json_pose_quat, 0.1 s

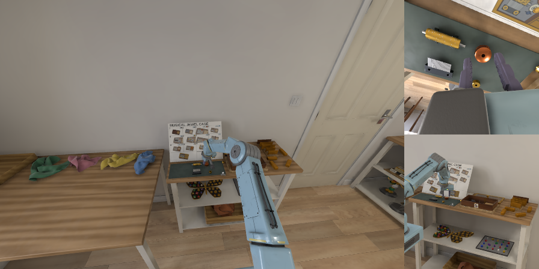R 762 83 844, 24 14 -96, 51 -86 0, 38. Base. Camera 29 176 1535, 85 -8 -52, -10 -100 0
{"arm": {"position": [0.762, 0.083, 0.844], "rotation": [0.036, -0.955, -0.262, -0.135], "gripper": 0.038}, "base": [0.000, 0.000, 0.000]}

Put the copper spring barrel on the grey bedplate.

{"arm": {"position": [0.764, 0.083, 0.839]}}
